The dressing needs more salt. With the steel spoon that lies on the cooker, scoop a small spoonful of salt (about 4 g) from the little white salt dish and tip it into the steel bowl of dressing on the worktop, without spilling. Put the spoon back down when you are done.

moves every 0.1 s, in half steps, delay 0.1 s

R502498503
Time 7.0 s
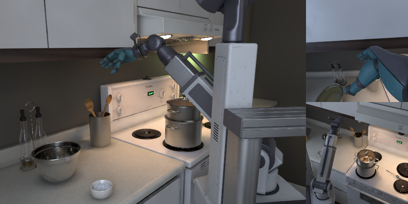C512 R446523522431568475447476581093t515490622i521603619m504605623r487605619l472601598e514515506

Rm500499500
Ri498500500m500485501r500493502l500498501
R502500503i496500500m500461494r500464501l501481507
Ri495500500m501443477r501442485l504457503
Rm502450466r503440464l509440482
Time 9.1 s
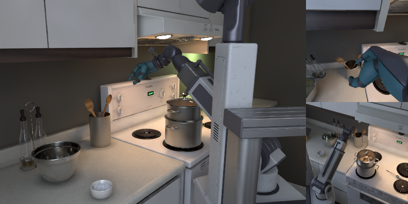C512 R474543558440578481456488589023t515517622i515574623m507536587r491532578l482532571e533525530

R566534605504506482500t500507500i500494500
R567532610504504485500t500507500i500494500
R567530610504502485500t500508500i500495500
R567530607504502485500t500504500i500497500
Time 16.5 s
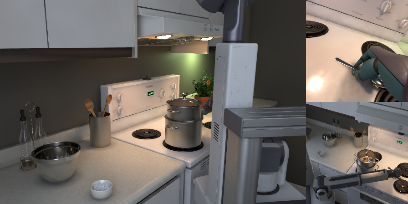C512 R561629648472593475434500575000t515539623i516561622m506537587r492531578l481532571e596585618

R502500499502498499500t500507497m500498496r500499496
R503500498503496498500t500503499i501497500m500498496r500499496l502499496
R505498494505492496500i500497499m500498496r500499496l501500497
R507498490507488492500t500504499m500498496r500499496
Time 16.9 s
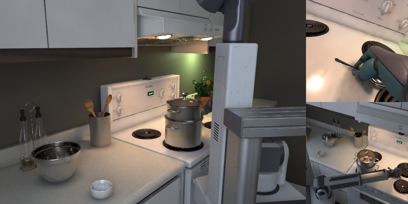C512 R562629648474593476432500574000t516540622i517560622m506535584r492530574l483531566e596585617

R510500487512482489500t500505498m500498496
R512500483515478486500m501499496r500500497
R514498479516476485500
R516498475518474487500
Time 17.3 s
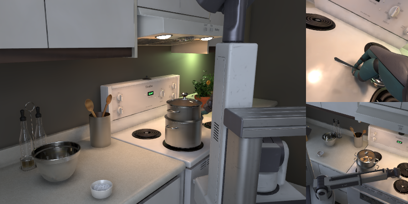C512 R564629645485597482423500564000t516540622i516561622m507534581r492529571l483531564e595583614

R519498476519472486500
R519500476519472486500
R521500474519472488500
R522500476520472490500
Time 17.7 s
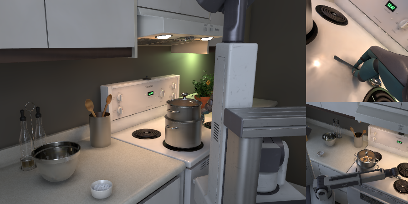C512 R568629640497600494412500547000t516541621i516561622m507534580r492529571l483531563e596581608

R524500475521472492500
R524500475520472493500
R525500474518472494500
R526500475518470494500
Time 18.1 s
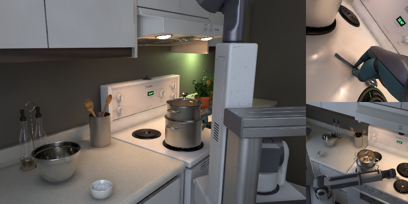C512 R573629635502600509404500527000t516541621i516561622m507534580r492529571l483531563e599581601

R528500474519470496500
R530500473518470497500
R530502473516470498500
R529502476514470499500
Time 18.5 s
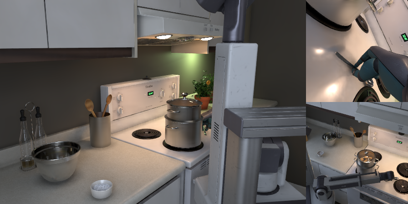C512 R579629630501597523400500505000t516541621i516561622m507534580r492529571l483531563e605582595

R526502481510476500500t500503499i501495499
R521500484506480501500
R516500491503486500500
R512500493503490500500i500497499m500499499
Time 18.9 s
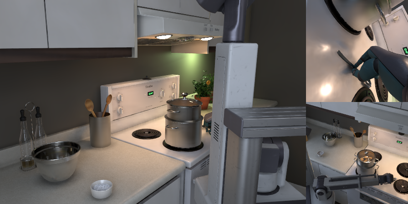C512 R584629626496595530401500488000t516540622i516560622m507534580r492529571l483531563e610582593

Rt500502500i500499500r500500499
Rt500501500i500501500m500500501r500500501l501500500
R501492502t500499500m500501500r499500500l499500500
R501480502r500500499l499500500
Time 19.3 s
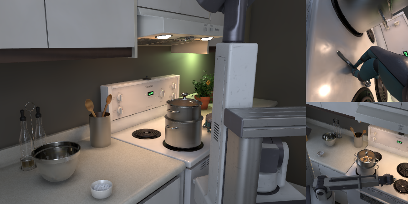C512 R585629625495595531401500485000t516539622i516561622m507534580r492529572l483531563e611582593

R501472502r500500499l501500500
R501472502t500496500i500503500m500500503r500501503l501501502
R500480500t499493500i499504501m500501505
Rm499501505l500500502
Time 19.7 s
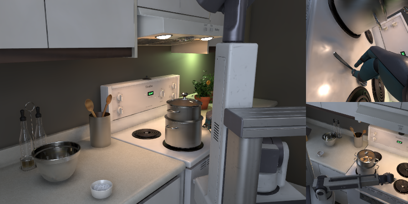C512 R585623625495595531401500485000t516537622i516562622m507535581r492530573l483531564e611577593

Rm499501504r500501503l500500502
Rl500501502
Ri500499500r499501503l500501502
R501500502l500501504
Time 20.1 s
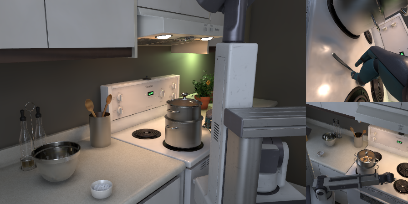C512 R585623625495595531401500485003t515532622i515564623m506536586r491531577l482532567e611577593

Rr500500501
R502500503
hold
Rl500500501
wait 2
Rt500499500i500501500
Rt500493502i500508501m500503507
Rt500480503i502522501m499517524
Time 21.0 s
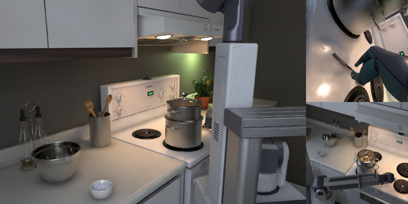C512 R585623625495595531401500485004t515531622i515565623m506536587r492531578l482532570e611577593

Rt500468502i504529499m499538534
Rt501468499i507529496m500557528
Rt500477497i506519496m501546513
Ri504510497m501531501
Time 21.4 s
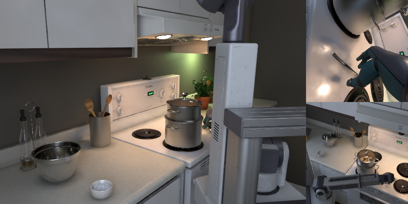C512 R585623625495595531401500485078t515498624i521597621m505583624r492531578l482532570e611577593

Rm501514499
Rm501507499
R500498503t500502500i500498501m500497500
R500490503t500506500i500494502m500492500
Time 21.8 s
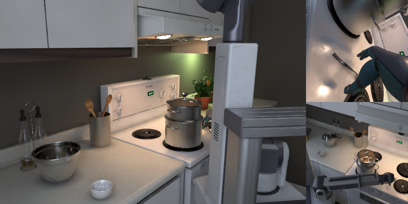C512 R585623625495595531401500485093t515490622i523603619m506604623r492531578l482532570e611577594

R500480503497506500500t500509500i500491503m500489500
R499472506494516499500t500510500i500490503m500489500
R500470510490528497500t500510500i500490502m500489500
R501474514486540498500t500511500i500490501m500489500
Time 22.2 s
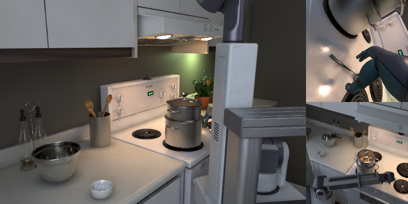C512 R585618626498596529400500493077t515501622i523593622m506591623r492531578l482532570e610572593

R499482516482550499500t500510500i500490501m500489500
R499488516477556500500t500509500i500490500m500489500
R498490514476558501500t500507500i500489500m500489500
R498494511476558501500t500506500i500491500m500489500
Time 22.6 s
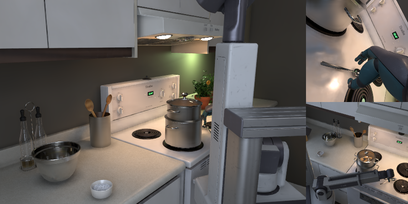C512 R585615628507599513405503530051t515513622i523580623m506577623r492531578l482532570e606568594

R499496508474558502500t500507500i500492500m500489500
R499496508474556502500t500507500i500493500m500494500
R498496507473556500500t500508500i500493500m500496500
R499498506474558499500t500508500i500493500
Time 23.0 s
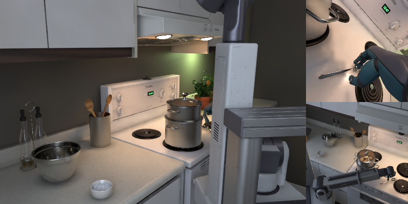C512 R585614629507599490425512565032t515521622i523569623m506566623r492531578l482532570e602566596

R501500504476558501500t500505500
R501500504477558500500t500506500
R501500504477560500500t500503499i500498500m500498499
R501502504479560498500t500507498i500497500m500496499r500499497l500500499
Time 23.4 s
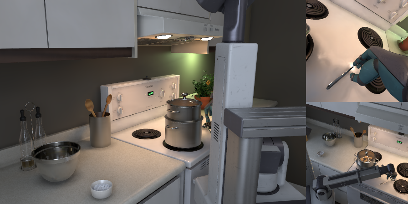C512 R585614629499596471458526587021t515528623i523563623m506564623r492531578l482532570e598564598

R501502504480560497500t500502500i500501500m501500500r500500499l500500501
R501502504482560496500i500501500m500501500
R501502504485560496500r500500501
R501502504486560495500
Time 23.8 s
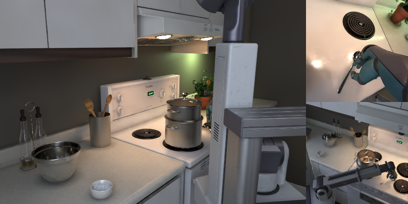C512 R584614630486591461499539592017t515531622i523563623m506563623r492531578l482532570e594563600

R501502504486562495500
R502502503488562494500
R502504503491562494500
R501504502492562493500
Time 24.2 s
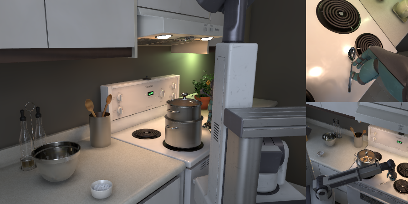C512 R584614630472589463541546579017t515531622i523563623m506563623r492531579l482532571e590563601

R501504502495562494500
R501506502497564492500
R501508502497562492500
R501510502500560493500
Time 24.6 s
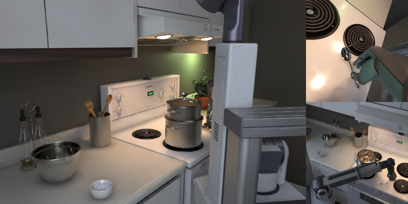C512 R584615631462589476574545551017t515531622i523563623m506563623r492531579l482532571e585564602

R503514500500556493500
R503520500500546493500
R501524502501532494500
R501522502502518496500
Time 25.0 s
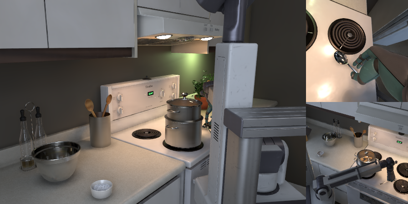C512 R584619631460591491589541520017t515531622i523563623m506563623r492531579l482532571e581567603

R501518502502508499500
R501510502
hold
hold
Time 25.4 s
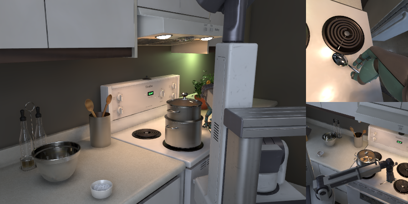C512 R584622632461592494591540515017t515531622i523563623m506563623r492531579l482532571e581569603

R501500502
R500504503
R498508504
R498510504
R498510504500502500500
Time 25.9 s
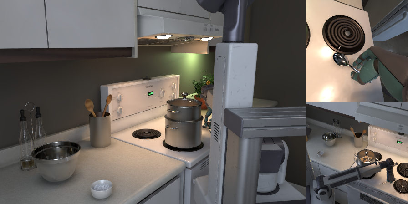C512 R583623632461592494591540515017t515531622i523563623m506563623r492531579l482532571e581570603

R501510504
R501510504
R501510502
R500508500
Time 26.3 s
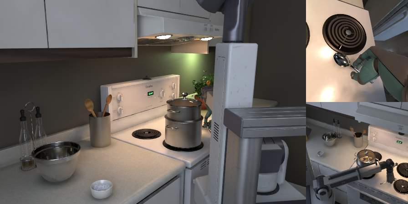C512 R583625633461592494591540514017t515531622i523563623m506563623r492531579l482532571e580572604

R501506502
R501506502
R501506502
R500506500
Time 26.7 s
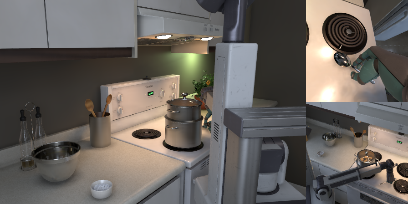C512 R583627633461592494591540514017t515531622i523563623m506563623r492531579l482532571e580573604

R500506500
R501506502
R501506502
R501506502
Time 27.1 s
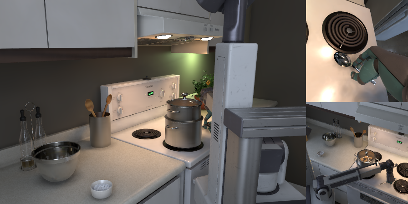C512 R583628633461592494591540514017t515531622i523563623m506563623r492531579l482532571e580574604

R501506502
R501500502
hold
Ri501502501
Ri500501500
hold
Ri500501500
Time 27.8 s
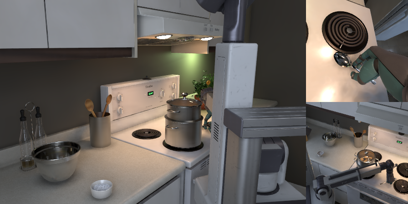C512 R583628633461592494591539514017t515531622i523563623m506563623r492531579l482532571e580574604

R500500500
R492500499i500499500
R489500498t500504499m500498500
Rt500506500i500497500m500496501
Ri500497500
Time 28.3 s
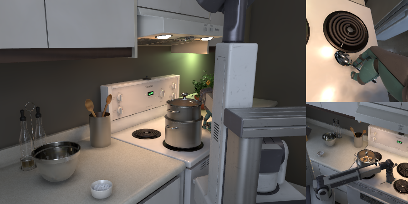C512 R582628632461592494591539514015t515533622i523562623m506562623r492531579l482532571e579574603

Rt500504500i500497499m500495500
Rt500505499i500496499m500494499
Rt500505500i500499500m500494500
Rt500502500i500501500m500499500
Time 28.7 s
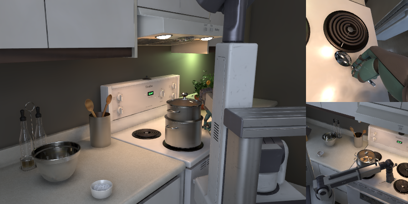C512 R582628632461592494591539514004t515538622i523558622m506556623r492531579l482532571e579574603

Rt500499500i500501500
Ri500497499
Ri500498499
Ri500501501
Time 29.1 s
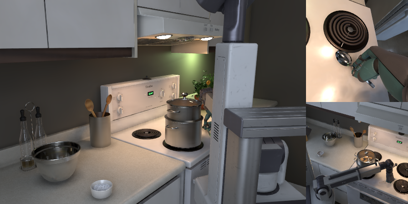C512 R582628632461592494591539514005t515537622i523557622m506557623r492531579l482532571e579574603

hold
hold
Ri500499500
Ri500496499
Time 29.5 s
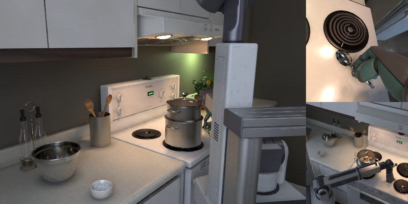C512 R582628632461592494591539514006t515537622i523559622m506556623r492531579l482532571e579574603

Ri500496499
Ri500496499
Rt500504499i499500500m500498499r500500499
Rt501509497i499499500m500495498r500499497l501500498
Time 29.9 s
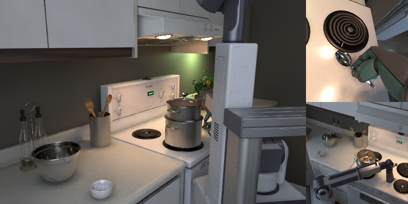C512 R582628632461592494591539514004t515537622i524556621m506556623r492531579l482532571e579574603

Rt501513495i499497499m500494497r500499496l502499496
R501498502i499495498m500494497r500499496
R501488502m499494497r500499496l502499496
R501476502r500499496l501499496
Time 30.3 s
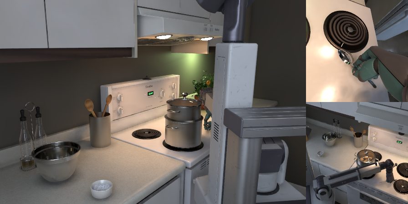C512 R582627632461592494591540514000t515542621i523555621m506554622r492530575l483531566e579574603

R500464500t501508497r500499496l501499496
R500460500i500495499r500499496l501499496
R501466502r500499496l501500497
R501476502r500499496
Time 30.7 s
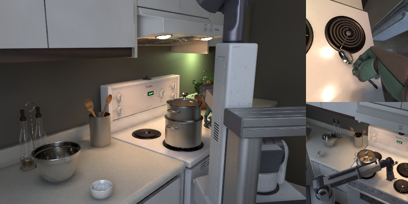C512 R582619632461592494591539514000t515542621i523555621m506554622r492529570l484530561e579567604

R501488502t500508497m500495498r500499496l500501498
hold
Rr500500496l500501499
hold
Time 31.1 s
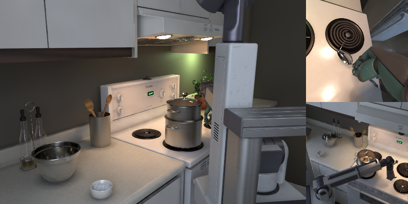C512 R582618632461592494591539514000t515541621i523554621m506554622r492528567l483530558e579566604

R501504502l500501499
R501510502
R501518502r500501497
R503528500
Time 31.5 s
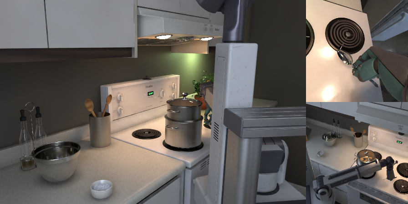C512 R581620632461592494591540514000t515541621i523554621m506553622r492529565l483531557e579567604

R502532499
R500530500
R501526502
R501520502
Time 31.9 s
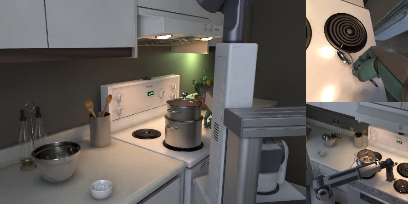C512 R582626632461592494591540514000t515541621i523554621m506553622r492529564l483531556e579573604

R501514502t500505498i499498499m500497499
Rt500501500i500499500m500499500r500500499
Rt500499500i500501500m500501500r500500501
Rr499500500
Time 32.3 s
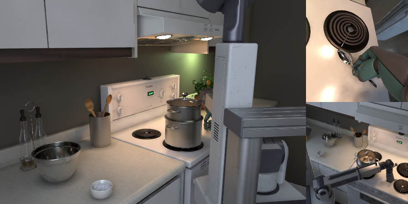C512 R582628632461592494591540514000t515540622i524555621m506554623r493529564l483531557e579575604

Rt500499499i500501500m500501499r500500499
Ri500501500r500500499
Rt500496500i500504501m500504500
Rt500493501i500508502m500507501r500500504l499501504
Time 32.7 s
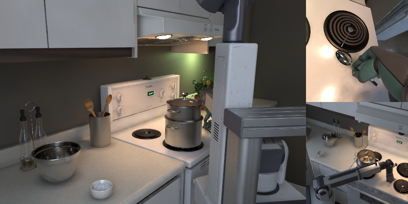C512 R582628632461592494591539514004t515538621i524558622m506556622r493529564l483531557e579575604

Rr500499506l500500508
Ri500503501m500504501r499501509l500500510
Rm500502500l500500506
Rt500499500i500501500
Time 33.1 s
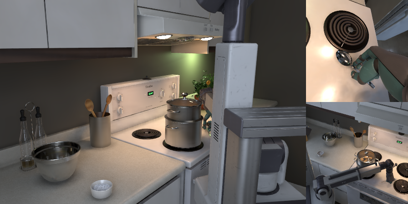C512 R581628632461592494591539514015t515532622i523563623m506562623r492529574l482531566e579574604

R502498499i500502500r500501503l500501502
R502490499502502503500r500501503l500501502
R500484497504504505500l500501502
R498482497504504505500i501500500r499501502l500500503
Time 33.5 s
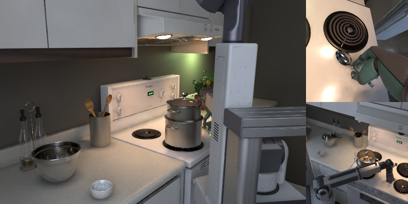C512 R581626632459591496590541514017t515532622i523564623m506563623r492531577l482532568e579573602

R498486497504504505500i500499500
R499494498502502503500
hold
hold
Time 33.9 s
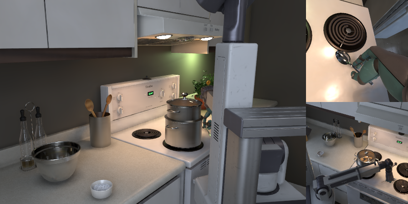C512 R581624632457590499590542513017t515532622i523563623m506563623r491531579l482532570e580571601

hold
R503500500500504500500
R504502502500510500500
R506504501500514500500
R504506499500516500500
R502508499500514500500
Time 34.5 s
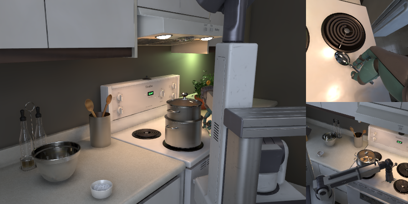C512 R581625632457590502590542506017t515532622i523563623m506563623r491531579l482532570e580572601

R500508500500508500500
R501508502500504500500
R501506502
R501506502
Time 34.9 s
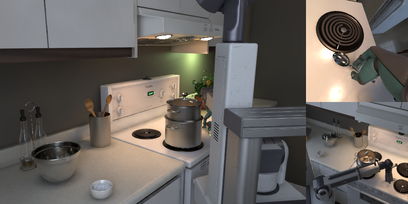C512 R581626632458590505591542501017t515532622i523563623m506563623r491531579l482532570e580573601

R501506502
R501506502
R501506502
R500506500
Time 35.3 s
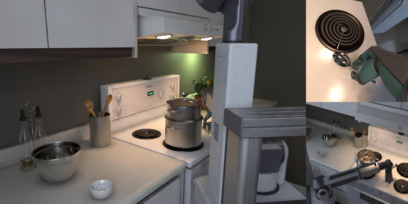C512 R581628632458590505591542501016t515532622i523563623m506563623r491531579l482532570e580574601

R501500502
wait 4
Rm500501500
R500500500
R497500500
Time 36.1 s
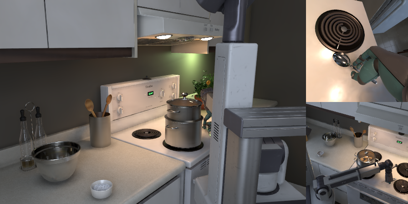C512 R581628632458590505591542501016t515532622i523563623m506563622r491531579l482532570e580574601

R490500500i500498500
R491500502t500504500i500495499m500497500
Ri500494499m500496500
Rt500504500m500496500
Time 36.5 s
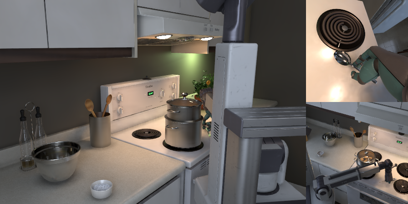C512 R580628632458591505591542501011t515535622i524559622m506561622r491531579l482532570e578574601

R500500500t500504500i500497499m500496500
Ri500496499m500496500
Rt500504500m500496500
Rt500499500i500506501m500496500
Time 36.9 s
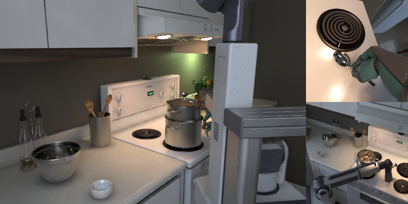C512 R580628632458590505591542501003t515538622i524555621m506556623r491531579l482532570e578574601

Rm500496500
Rt500504498i500497499m500499499r500500499
Rt501511497i499491498m500498499r500499496l501500498
Rt502514495i499490497m499496497l502499496
